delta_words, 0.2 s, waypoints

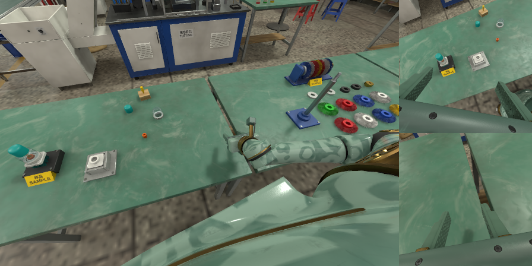R 142 515 367, -18 61 77, 97 -1 24, 54. L -440 154 28, -9 73 68, 92 32 -21, 110. Base. Head -26 54. Camera 583, 0 81 59, 100 0 0

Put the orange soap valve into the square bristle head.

R right 0 L right 0 B525513707
